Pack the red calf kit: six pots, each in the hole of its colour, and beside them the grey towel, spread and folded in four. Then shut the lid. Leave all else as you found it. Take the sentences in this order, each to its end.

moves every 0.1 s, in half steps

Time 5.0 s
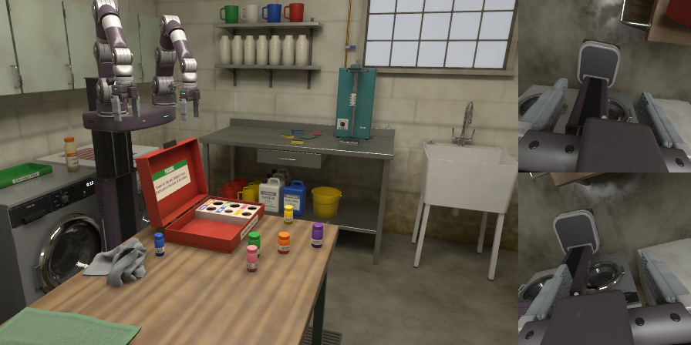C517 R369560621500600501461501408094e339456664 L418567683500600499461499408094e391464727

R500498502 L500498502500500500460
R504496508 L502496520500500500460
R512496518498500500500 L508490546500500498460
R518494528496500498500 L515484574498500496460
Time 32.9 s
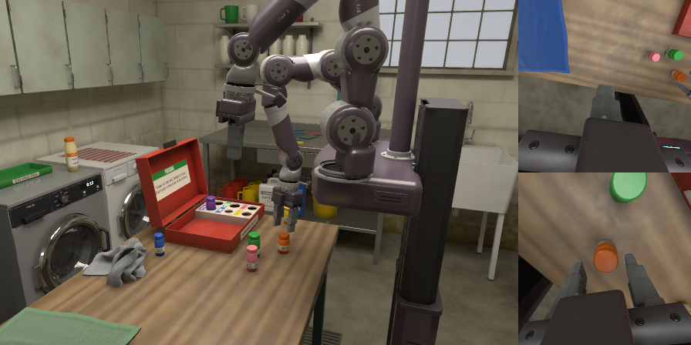C517 R521636533493599493434501575053e511510536 L485554457490599503532500595000e546455455

R502540502
R502534500
R502520500
hold
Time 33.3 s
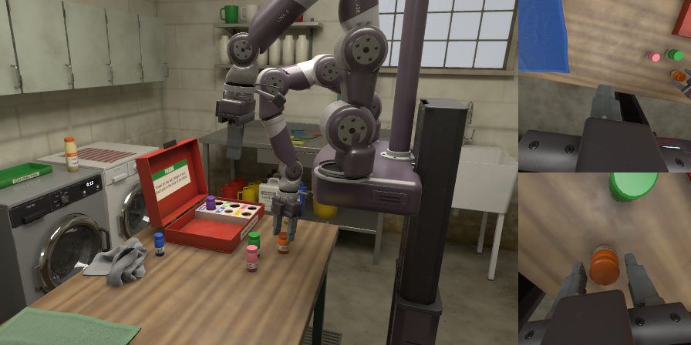C517 R521643534493599493434500575053e509518536 L485554457490599503532500595000e546455455

hold
hold
R502498500500500500479
hold
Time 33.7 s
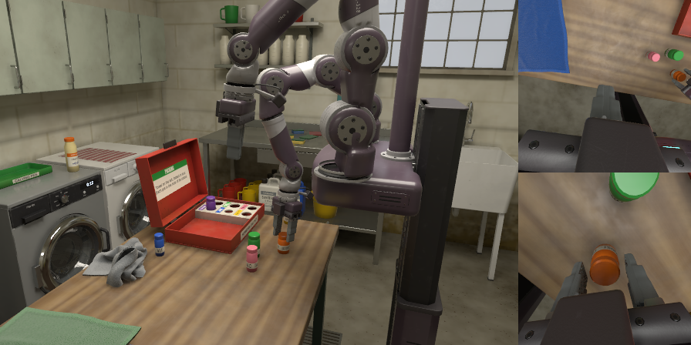C517 R521643534493599493434500575038e509518536 L485554457490599503532500595000e546455455

hold
hold
R502482500502500502500
R502454500508502502500
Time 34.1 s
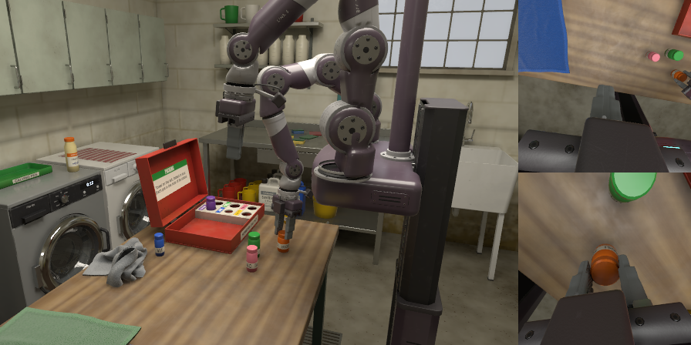C517 R521641534492600495434499575036e509516535 L485554457490599503532500595000e546455455

R500430506510504502500
R494416514506504500500
R478430532502512500500
R460464558500526500500
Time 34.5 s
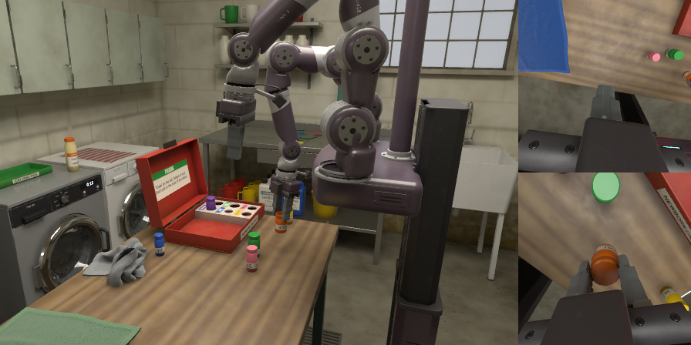C517 R518626537491600499438495578036e515499537 L485554456490599503532500595000e545455455

R445486574500534500500
R439496582500534500500
R439498582502534500500
R439498580502536500500
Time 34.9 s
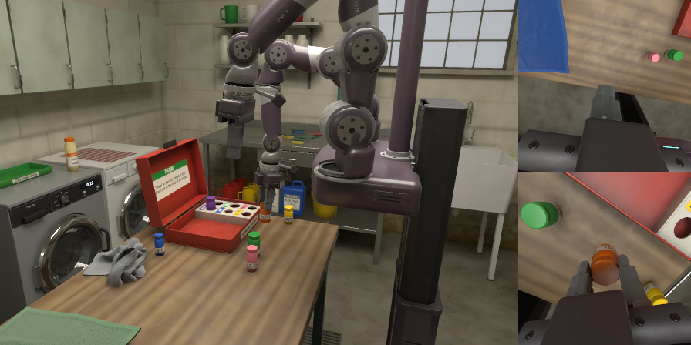C517 R503625556492600501463496593036e514497553 L485554457490599503532500595000e546455455

R441498580500536502500
R441498582500536502500e484508556 Le500502500
R447496574500530502500e474506550 Le500504500
R456498558500524502500e476504540 Le500504500
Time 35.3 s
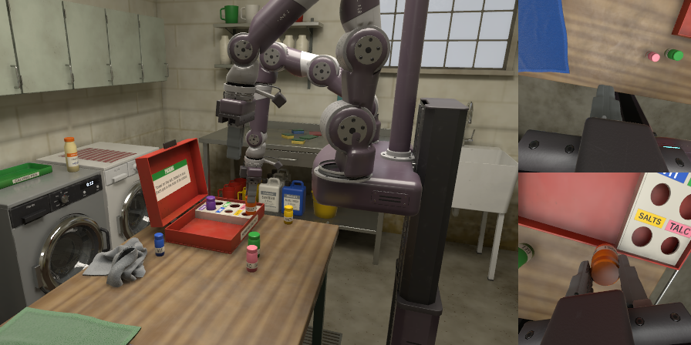C517 R490625571492600503486496599036e511498565 L485554457490599503532500595000e546455455

R468500544500520502500e488506530 Le500502500
R472498540498518502500e496508526 Le500502500
R468496548498520502500
R457498564500526502500
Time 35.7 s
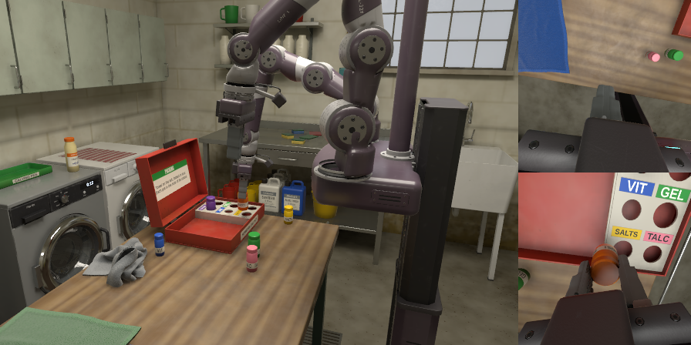C517 R483625582491600503502497600036e510500571 L485554457490599503532500595000e546455455

R445498576500532502500
R441498580500534502500
R441496580500534502500
R441496580500536504500
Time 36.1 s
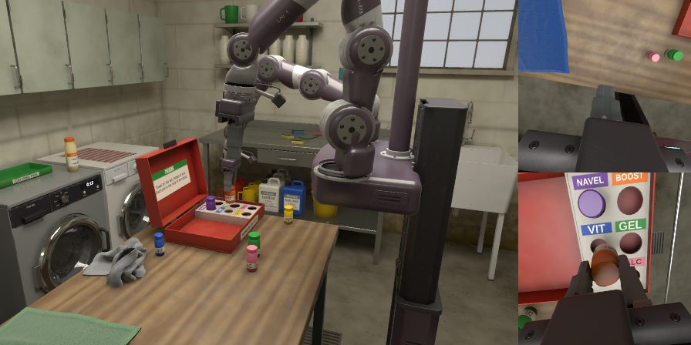C517 R469625599492600504528499596036e510508578 L485554457490599503532500595000e546455455

R443498576500534504500
R445498574498534502500
R454506562500530502500
R468522540500518504500
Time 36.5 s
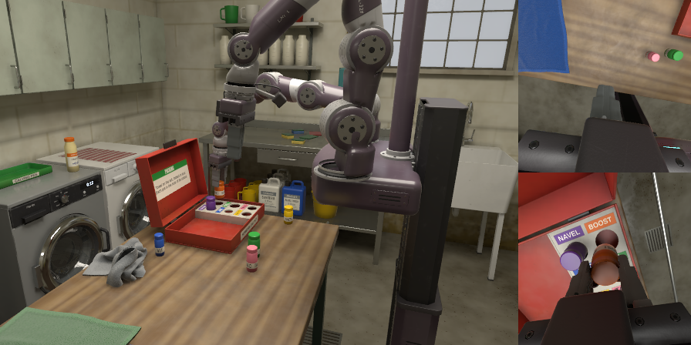C517 R457627614492600505550500587036e509522584 L485554457490599503532500595000e546455455

R484526520
R496512506502502502500
hold
hold
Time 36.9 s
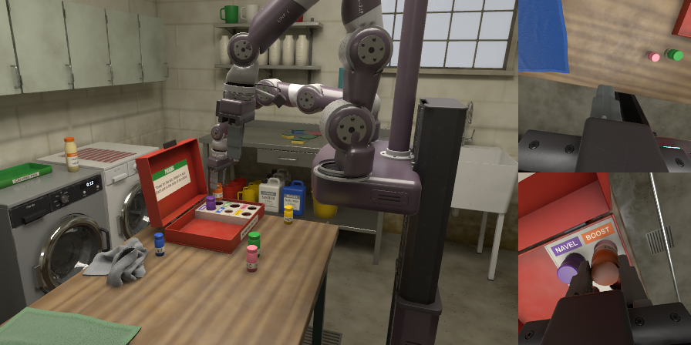C517 R456630616490599505551500586036e509528585 L485554457490599503532500595000e546455455

hold
hold
R500514500
R500526500
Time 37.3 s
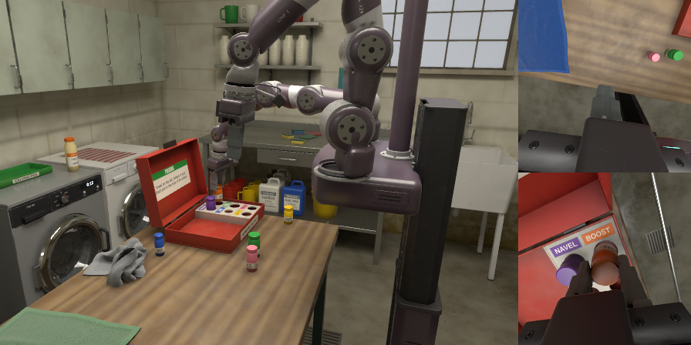C517 R456632616491599505551500586036e508530585 L485554457490599503532500595000e546455455

R500532500
R500536498
R502536498
R502532500
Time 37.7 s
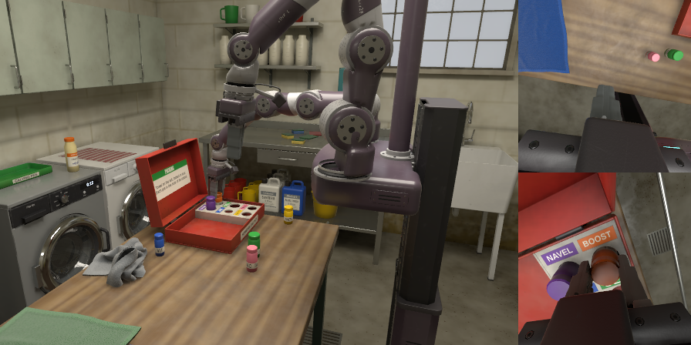C517 R456640616491599505551500586037e508538585 L485554457490599503532500595000e546455455

R502518500
hold
R502498498
hold
R502498498500500500511
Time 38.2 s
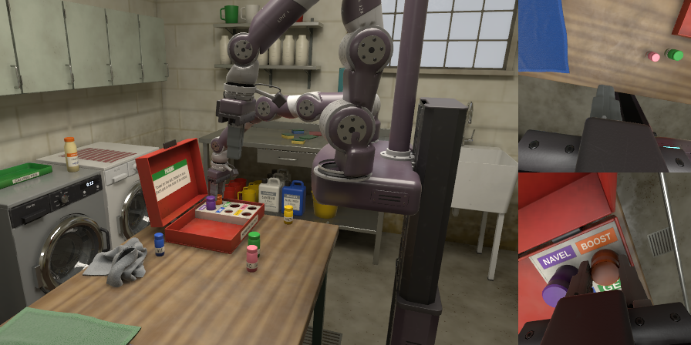C517 R456642616491599505551500586036e509541585 L485554457490599503532500595000e546455455

hold
hold
hold
R502492498
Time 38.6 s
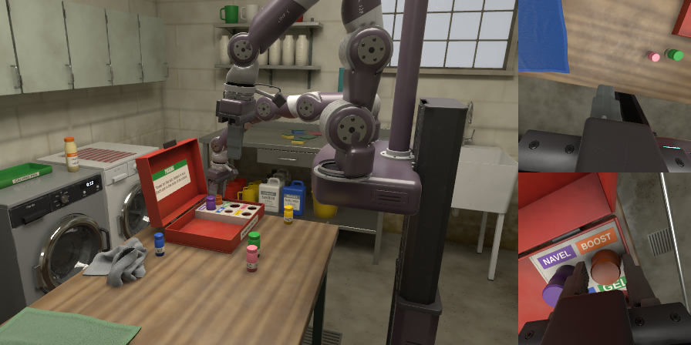C517 R456642616491599505551500586047e509541585 L485554457490599503532500595000e546455455

R502468498
R504440496
R508420486500498498500
R516418470500492498500
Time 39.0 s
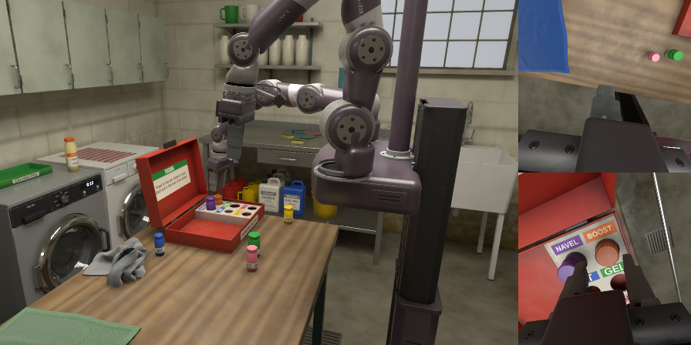C517 R456629614491599505550500587047e508528585 L485554457490599503532500595000e546455455

R528448442500482498500
R537478416500474496500
R541496404500470494500
R541502402498468496500
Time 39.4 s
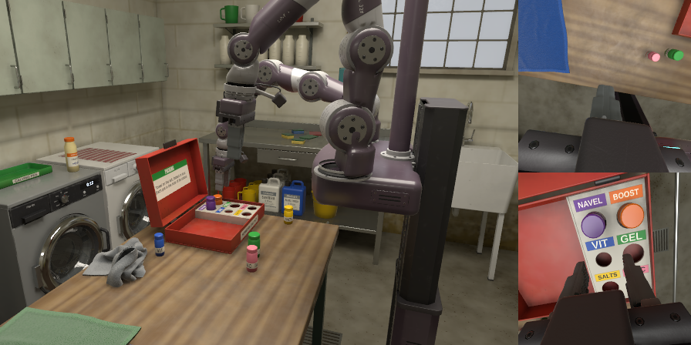C517 R463624599492600505535499594048e508512578 L485554457490599503532500595000e546455455

R543506400498468496500
R543506400498470496500
R543506400498470496500
R545506402498468494500
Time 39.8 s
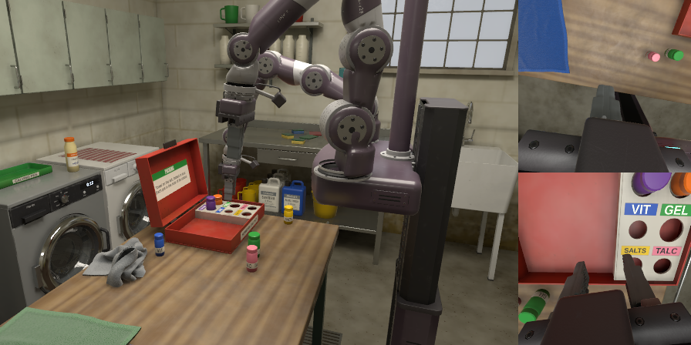C517 R472626578493600502512499599048e507505567 L485554457490599503532500595000e546455455

R545506400498468494500
R543504402498470496500
R541504402498470496500
R543506402500470496500
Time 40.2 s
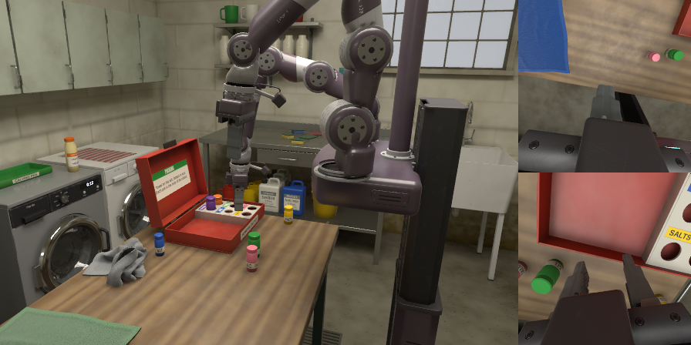C517 R483627554497600501486499599048e506502554 L485554457490599503532500595000e546455455

R545506402500468496500
R543506402498468496500
R541506406498472496500
R539504412498474496500
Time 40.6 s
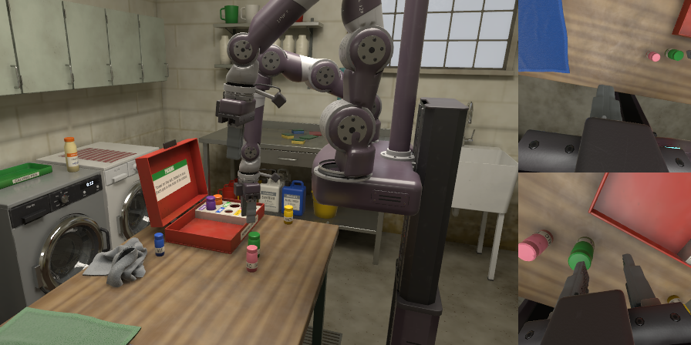C517 R492628533499600500464500593048e506501537 L485554457490599503532500595000e546455455

R531502432500478498500
R524502452500484498500
R512500476
R504500494
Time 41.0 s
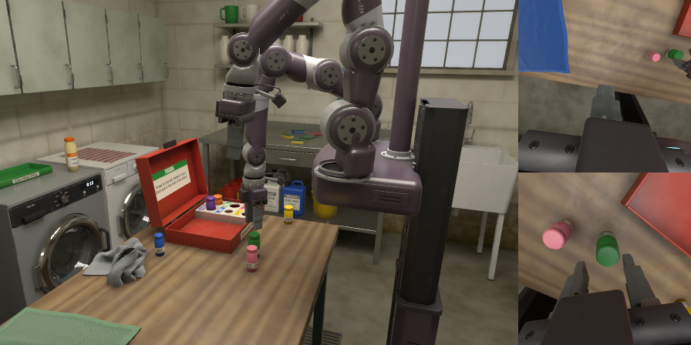C517 R496629524500600500456500590047e508501528 L485554457490599503532500595000e546455455

hold
hold
R502522504500498500506
R502546508
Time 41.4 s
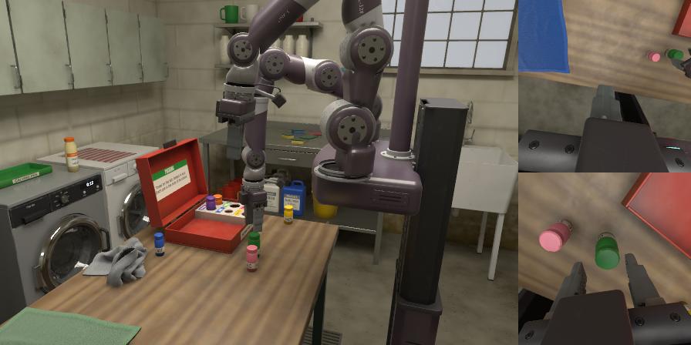C517 R496632525501600500455500589053e507503528 L485554457490599503532500595000e546455455

R502554506
R502546502e496546502 Le500498500
R502526502e504528502 Le500498500
Re504508502
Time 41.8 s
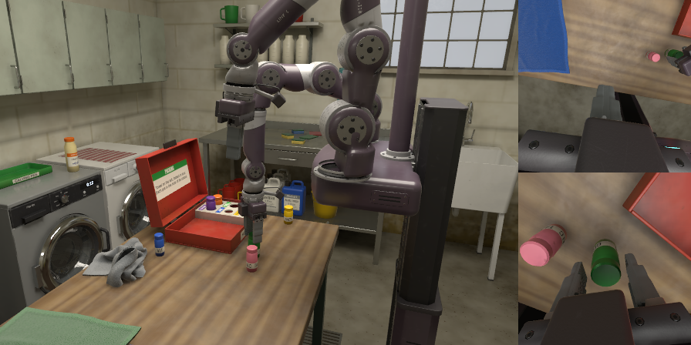C517 R496641526501600500455500589053e505513528 L484554457490599503532500595000e546455455

R504498500
hold
R502498500500500500479
hold
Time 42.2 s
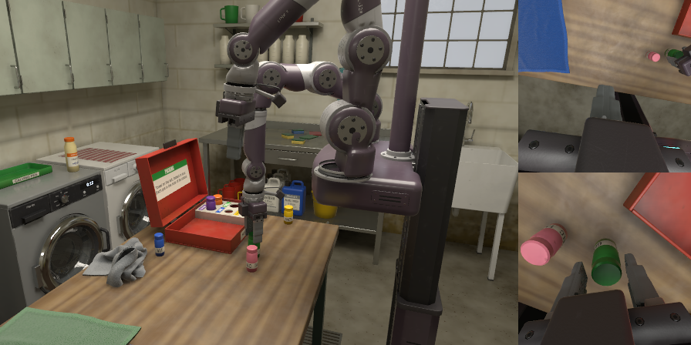C517 R496641525501600500455500589052e505513528 L485554457490599503532500595000e546455455

hold
hold
R502494500
R502468500
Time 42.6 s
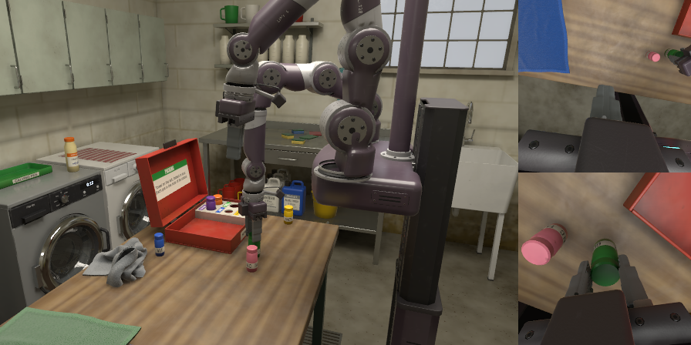C517 R496639525501600500455500589037e505512528 L485554457490599503532500595000e546455455

R502438502
R502418512500502500500
R498418528500508500500
R490444560500518498500
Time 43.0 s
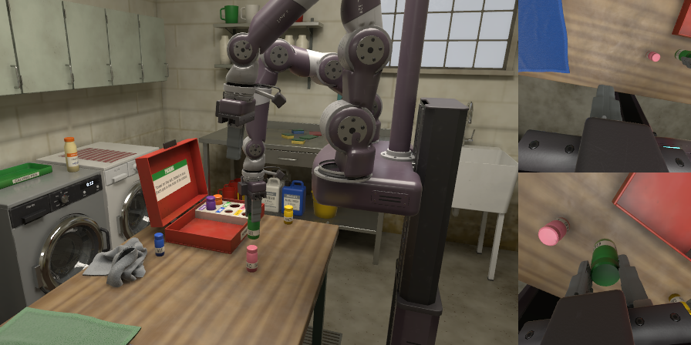C517 R495624528500600500457500590037e510498531 L485554457490599503532500595000e546455455

R481476586500530498500
R475494600502534500500
R473498608502536500500
R475498606502536500500
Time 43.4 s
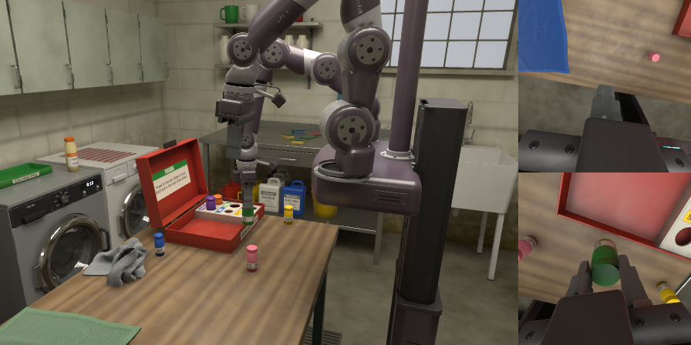C517 R489622551501600499484501599037e510496548 L485554457490599503532500595000e546455455

R477498606502536502500
R477498606502536502500
R475498606502536500500
R477500606502536500500
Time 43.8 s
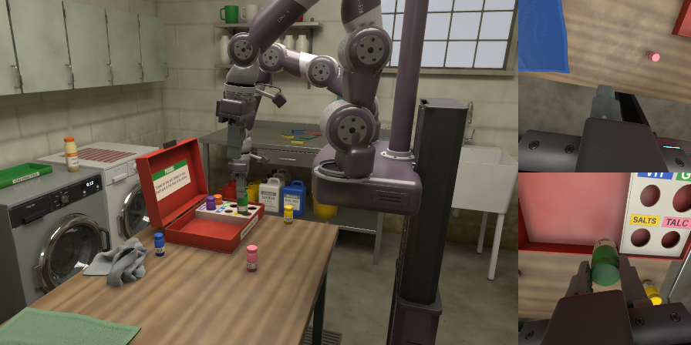C517 R484622571501600499507501600037e510499564 L485554457490599503532500595000e546455455

R475500606502536502500
R475498604502536502500
R475498606502536500500
R477500602502536500500
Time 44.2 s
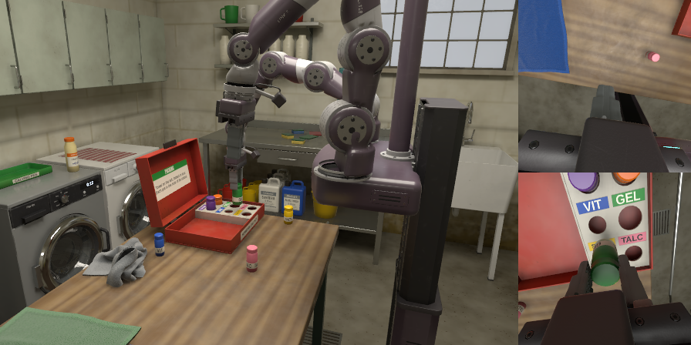C517 R477622597501600499537500593037e512505577 L485554457490599503532500595000e546455455

R479502592502534502500
R485516566502522502500
R492528538502512502500
R496520516
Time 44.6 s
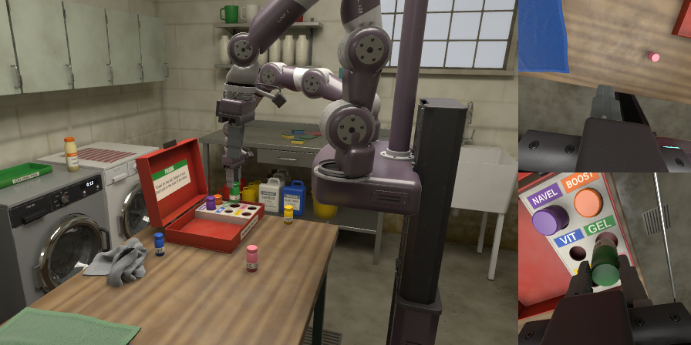C517 R474626609500600500551500586037e512514585 L485554457490599503532500595000e546455455

hold
hold
hold
hold
hold
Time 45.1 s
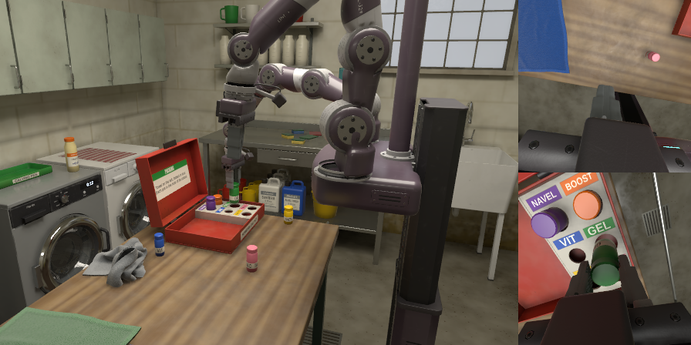C517 R473627610500600500551500586037e512515585 L485554457490599503532500595000e546455455

R502512502
R504526502
R504534502
R502534500
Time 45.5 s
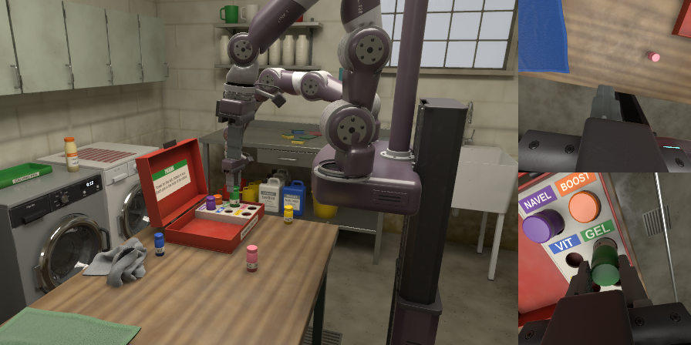C517 R473632610500600500551500586037e512519586 L485554457490599503532500595000e546455455

R502536498
R502534498
R502520500
hold
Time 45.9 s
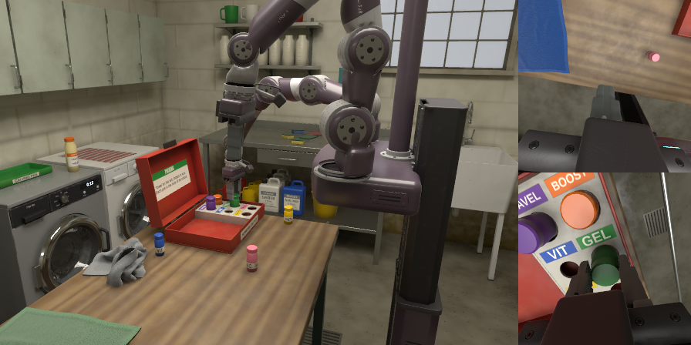C517 R474639610500600500551500586037e511526587 L485554457490599503532500595000e546455455

hold
hold
hold
R502496496
hold
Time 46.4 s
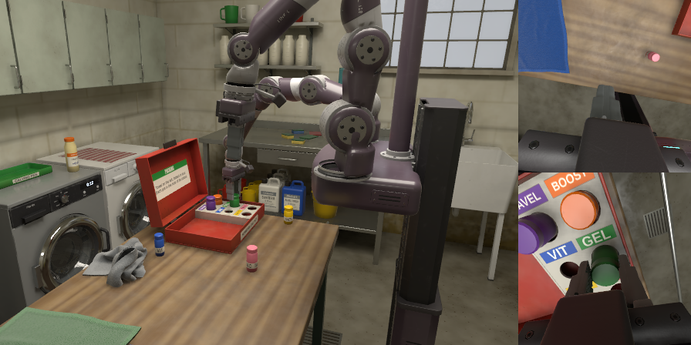C517 R474639610500600500551500586037e511526587 L485554457490599503532500595000e546455455

hold
hold
R502498498500500500510
hold
hold
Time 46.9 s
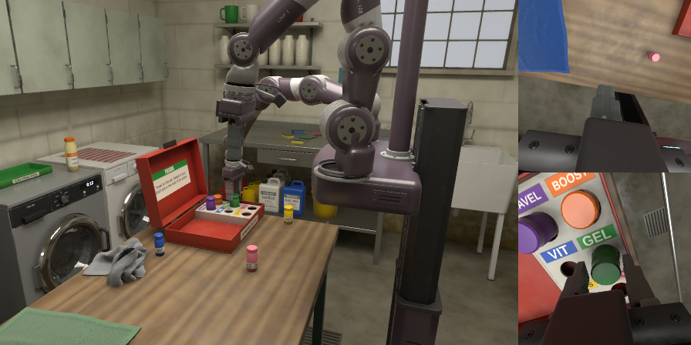C517 R474639610500600500551500586047e511526587 L485554457490599503532500595000e546455455

hold
R502482500
R502452498
R504434482500498500500
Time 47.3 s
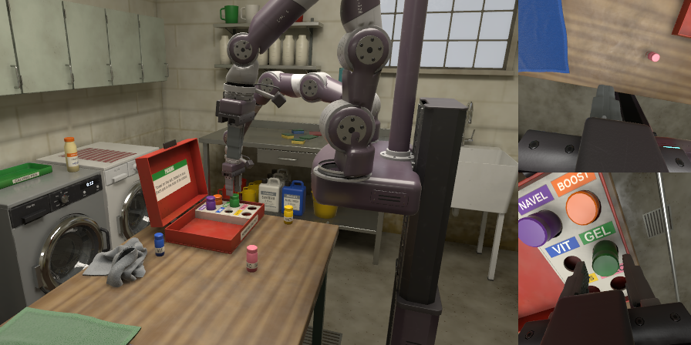C517 R474634610500600500551500586047e511521586 L485554457490599503532500595000e546455455

R510432456500494500500
R515450428500490498500
R517478406500488498500
R519500396500488500500
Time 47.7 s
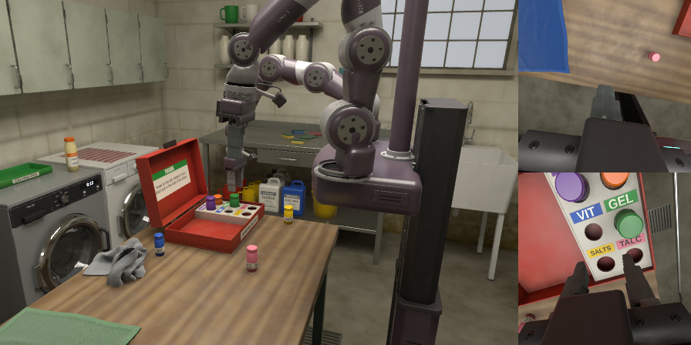C517 R477624593500600501544499590047e511507578 L485554457490599503532500595000e546455455

R519506392498486500500
R519506394498486500500
R521506394498486500500
R521504394498486500500
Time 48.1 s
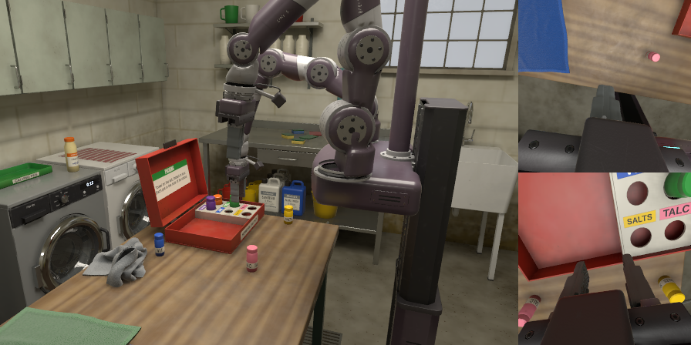C517 R481626570500600501534500594047e509503564 L485554457490599503532500595000e546455455

R519504394498486500500
R521506394498486498500
R521504394498486500500
R519504392498486500500
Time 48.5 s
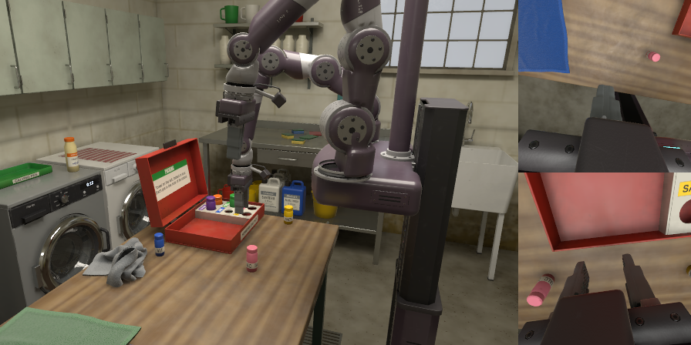C517 R486627547500600501524499597047e507502548 L485554457490599503532500595000e546455455

R519504394498486500500
R521506394498486500500
R521506394498486500500
R521506396498486500500
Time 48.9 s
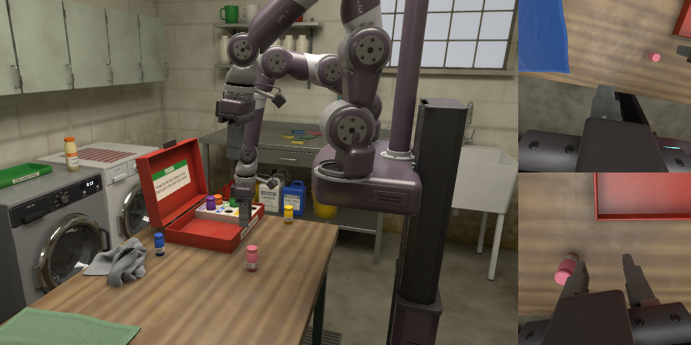C517 R490628524500600501514499599047e509502531 L485554457490599503532500595000e546455455

R519504402498488500500
R517502414498490500500
R513502436498492500500
R508502464498494500500
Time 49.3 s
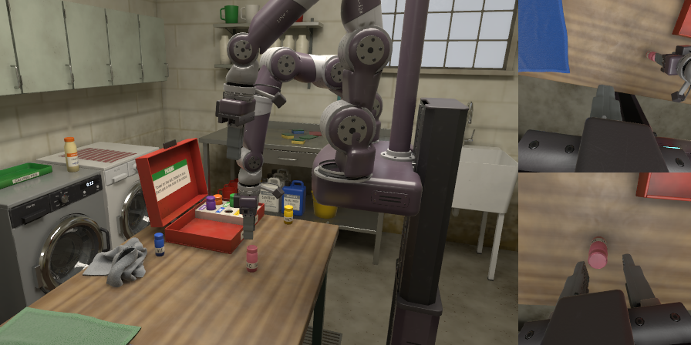C517 R493629507500600501507499600047e512503517 L485554456490599503532500595000e546455455

R504500486
hold
hold
hold
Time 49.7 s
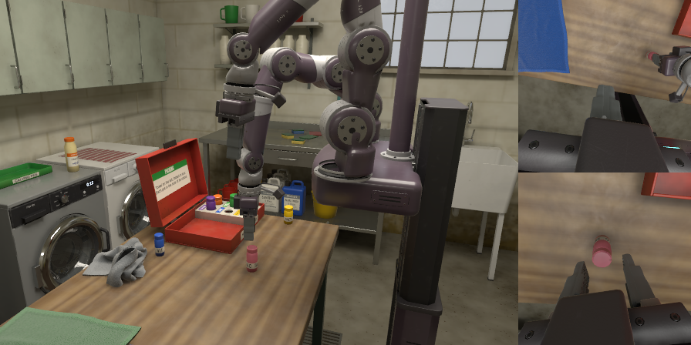C517 R493629507500600500506500600047e513504516 L485554457490599503532500595000e546455455

hold
hold
R502500502
R502500504
hold
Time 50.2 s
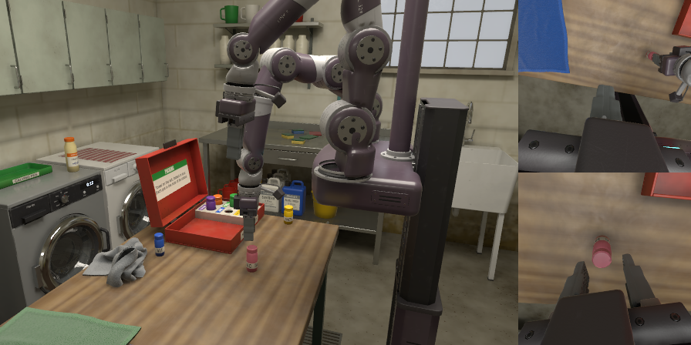C517 R493629507500600500506500600047e513504516 L485554457490599503532500595000e546455455

R502498502
hold
R502500500
R506514494e492512488 Le502500500
R510530488
R510536490
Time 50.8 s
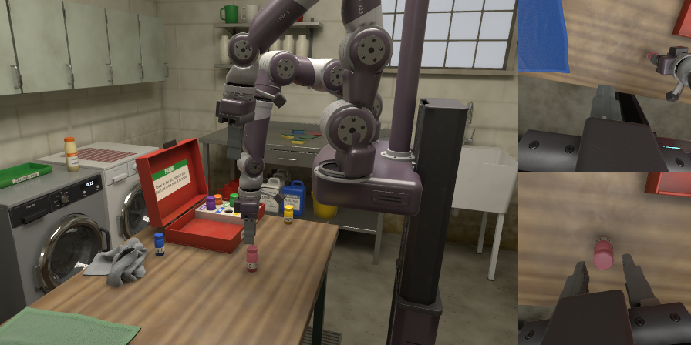C517 R494633505501600500506500600047e511507514 L485554457490599503532500595000e546455455

R506536496
R504536500
R502530502
R500516502
